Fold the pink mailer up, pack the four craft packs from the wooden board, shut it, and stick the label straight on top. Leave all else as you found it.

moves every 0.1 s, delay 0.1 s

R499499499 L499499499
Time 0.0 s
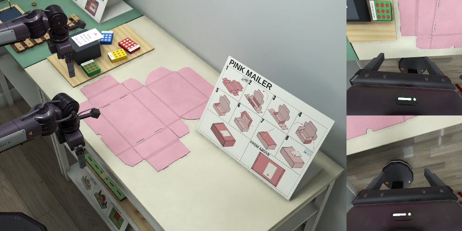C546 R419799495500600500550500413110e353733434 L400783585500600500550500413110e319729543

B503497502
B511488509
B522477517
B531468524
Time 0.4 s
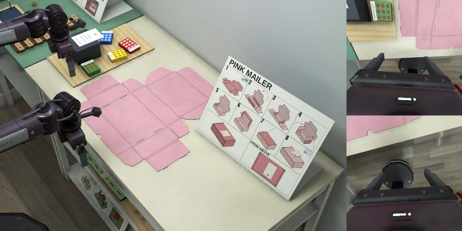C546 R422798496500600500551499414110e356733433 L401783585500600500551499414110e321729542

B537462528
R503501499 B540460530
B538461529
B533466525
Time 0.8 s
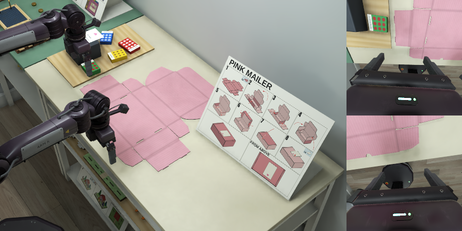C546 R445800499499600500559500419110e381733432 L416783586500600500559500419110e337729538

B525475519
B514486511
hold
hold
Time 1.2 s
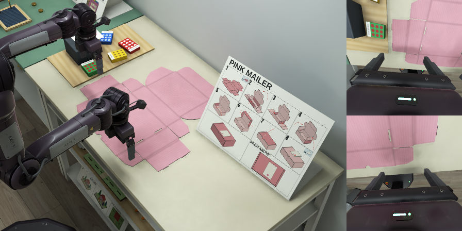C546 R456799502499600500563500422110e399733431 L423783588499600500563500422110e348729534

hold
hold
hold
hold
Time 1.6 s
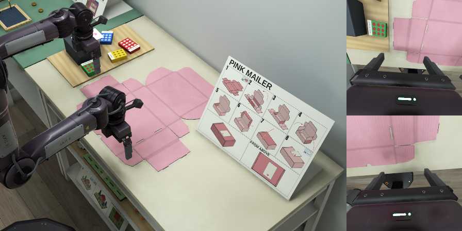C546 R454799502500600500562500422110e398733431 L421783588500600500562500422110e348729535

hold
hold
hold
hold
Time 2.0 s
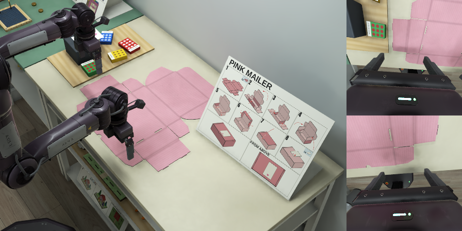C546 R455799502500600500562500422110e399733432 L422783588500600500562500422110e348729535

R518488508502500495460 L507500507505500497478
R538477516503499491460 L516501515509501494460
R546476519503499489460 L519501517511501494460
R546480519504499488500 L518501517511501494460
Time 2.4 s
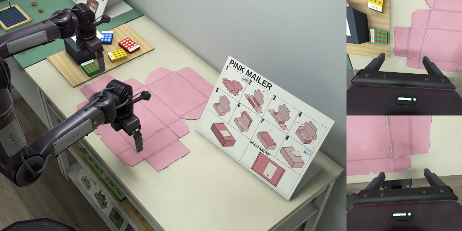C546 R465793507509600503563497422110e404733433 L426783592505599509562503422099e348729536

R546484520504499488460 L517500517511501493460
R548488520504499487460 L516500516511501493460
R548491521505499487460 L516499516511501493460
R549492521505499487460 L517499517511501493460
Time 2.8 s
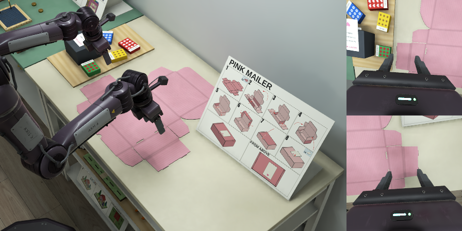C546 R487787516527596509563489423070e417731437 L434784600515596525562511422052e347728541

R549492521504499487460 L518500517511501493460
R545492520504499488460 L516500515510501493470
R528494511503499492461 L509499509507501496500
R508497503 L502498502
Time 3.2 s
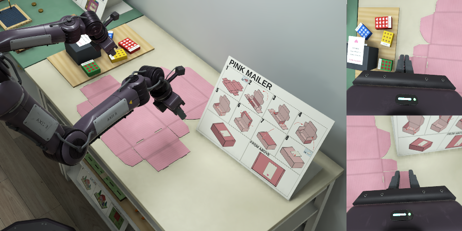C546 R507784525543589514561483423017e430726443 L442784607524589539562517423000e347727546

hold
hold
hold
hold
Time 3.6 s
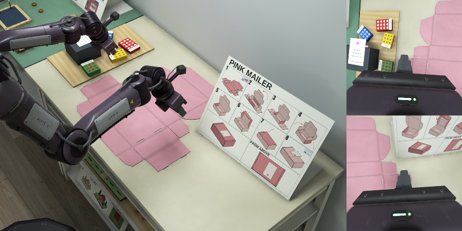C546 R507784525544588515562482423000e431725443 L442784607524589540561518423000e347726546

R500502500 L500502500
R499507500e502506503 L499507499e503507500
R498514499e502515502 L498514499e502516500
R498521498e501520502 L498521499e502520501
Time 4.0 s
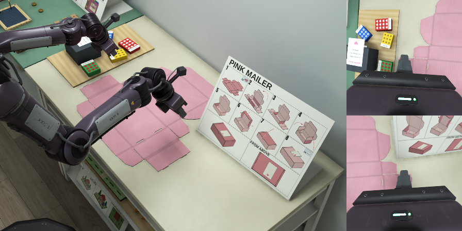C546 R508787526544589515562483423000e432726443 L442787607524589540561518423000e347727546

R499525499e501520504 L499525500e504519501
R499524500e501519504 L500524500e504519500
R500520500e501519503 L499520499e503520500
R499518499e501519503 L499518499e502520501
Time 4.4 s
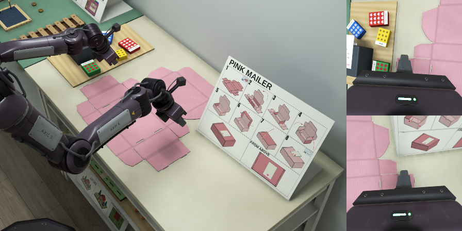C546 R508797526544589515562482423000e431735443 L442798608524589540561518423000e347737546

R499519499e501519503 L499520499e502519501
R499519499e501519503 L499519499e503519501
R499517500e501519503 L499517499e503519501
R499513499e501519502 L499513500e502519501
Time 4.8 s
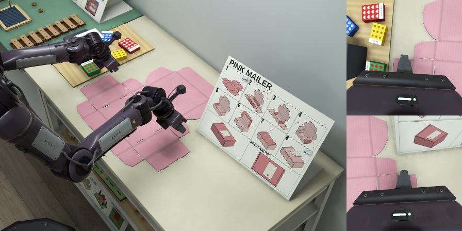C546 R508806525544588515562482423000e431744443 L442806607524589540561518423000e347746546

R499506499e502511502 Le502511501
hold
hold
L499500499
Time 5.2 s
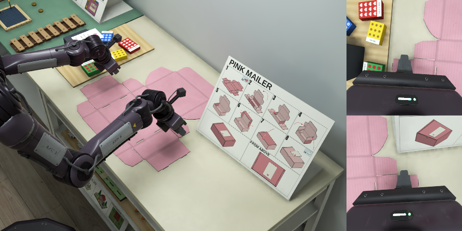C546 R508809525544589515562483423000e432750443 L442809608524589540561518423000e347751546

hold
hold
Re508496499
Re516492495
Re520490494
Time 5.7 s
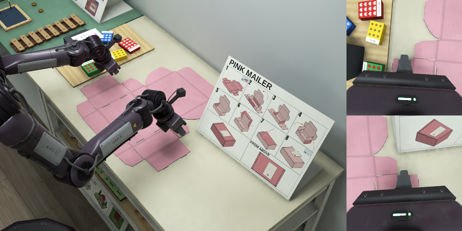C546 R507809526544589515562483423000e433749442 L442809608524589540561518423000e347751546

Re521488495
R499499499e522487497
Re522485499
R499499500e521484501
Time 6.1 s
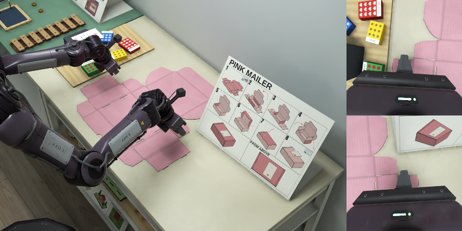C546 R508809525544588515561482423000e442744439 L442809607524589540561518423000e347751546

Re521482502
Re521481504
Re520480505
Re519479507
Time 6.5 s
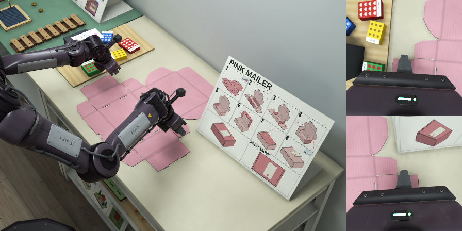C546 R508809526544588515561482423000e451737438 L442809607524589540561518423000e347751546

Re518478508
Re516478509
R499499499
Re504494505
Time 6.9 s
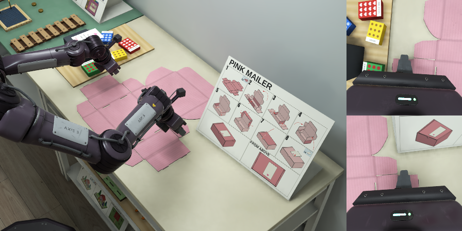C546 R508809526544588515561482423000e459728440 L442809607524589540561518423000e347751546

hold
hold
hold
hold
Le498495511
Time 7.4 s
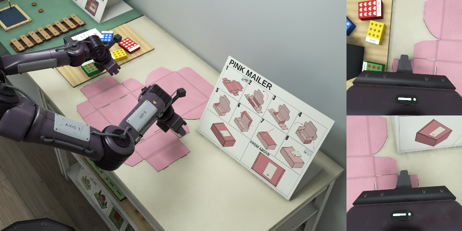C546 R508809525544588515561482423000e460726440 L442809607524589540561518423000e347751546

Le495492520
Le495491522
Le497490522
Le499489522
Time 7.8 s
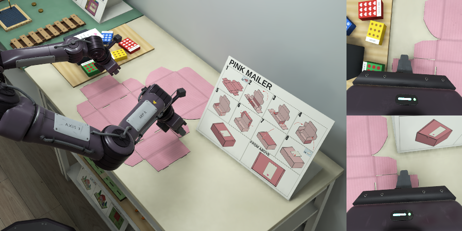C546 R508809525544589515561482423000e460726441 L442809607524588540562518423000e344749553

Le501487521
L499499499e503485521
Le504484521
Le506483521
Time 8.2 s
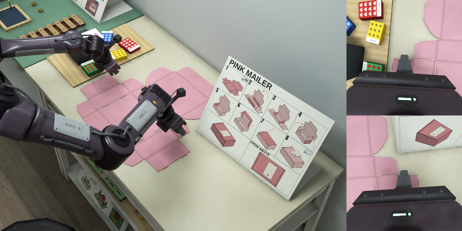C546 R508809525544588515561482423000e460726440 L442809607524588540561518423000e343744562

Le508481520
Le508482517
hold
hold
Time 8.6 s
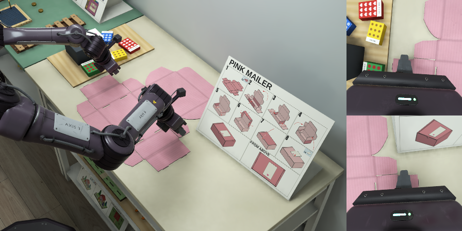C546 R508809526544588515561482423000e460726440 L442809608524588540562518423000e344736571

hold
R502507500 L503506500
R505515501 L506515501500500499500
R507518502 L508518501
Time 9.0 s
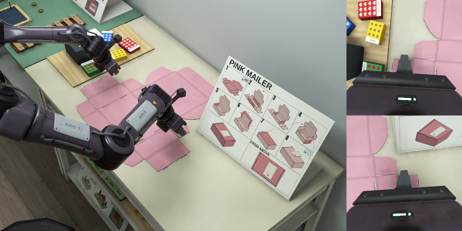C546 R508809526544588515561482423000e459726441 L442809608524589540562518423000e345736571

R506516501 L507516501
R503511500 L503511499
R499506499 L499505498
R497503498 L497503498
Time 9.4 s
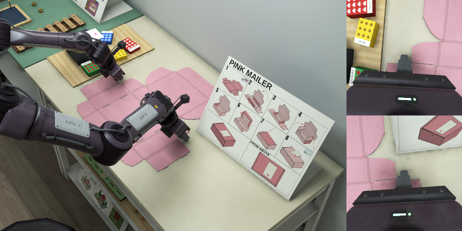C546 R511817527544589515561482423000e458728445 L445817608525588540562517423000e350736569

R497503497 L497503498
R493502494 L493502495
R487502489 L487502490
R479502483 L479502483499500501500
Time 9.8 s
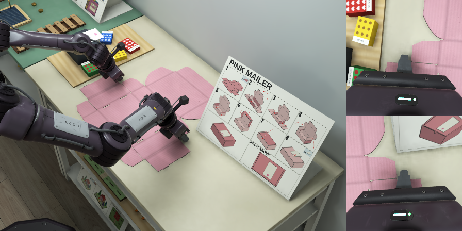C546 R510818526545588516561483423000e458728444 L445818608526588540562517423000e349736569

R473502478 L472502478e477504503
R471502476 L470502477
R472502476 L471502478
R473502477e500500479 L472502478
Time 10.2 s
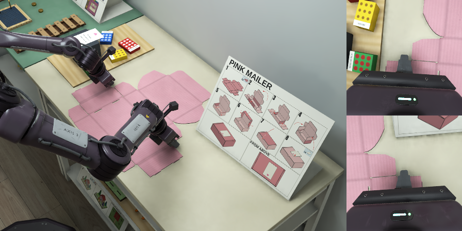C546 R502818520545588516561483423000e458730433 L437818601525588540562517423000e338738571

R473502478e500498480 L472502478
R472502478 L472502478
R472502477 L471502478
R472502476 L471502477
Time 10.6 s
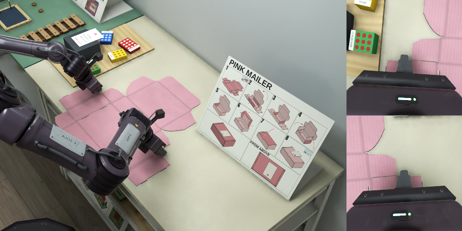C546 R489818510545588516561483423000e457729423 L424818591525588540562517423000e326739571

R473502477 L472502479
R479502483 L480502484
R488502490 L488502490
R494502495 L494502495
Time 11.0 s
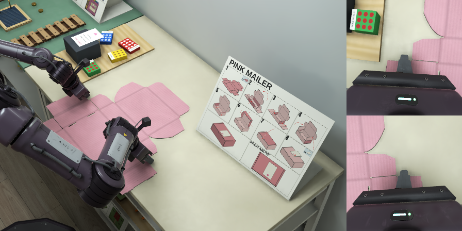C546 R479818501545588516561483423000e456728414 L414818583525588540562517423000e317737571

hold
L497502498
hold
R499500498 L497499497
R500489499 L496485493501501499500
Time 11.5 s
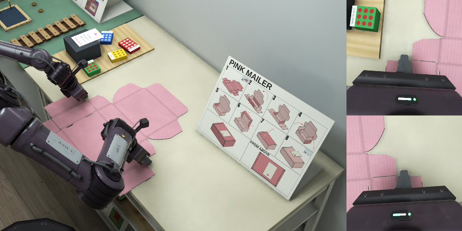C546 R478818500544588516561483423000e456728414 L413818582525588540562517423000e316737571

R501478502500499501510e503497501 L496470488502502496500e488490507
R499478510499500503509 L491475479503503492500
R494487515498500505500 L486491471503504490500
R490494518498500506518 L483500469503504489500
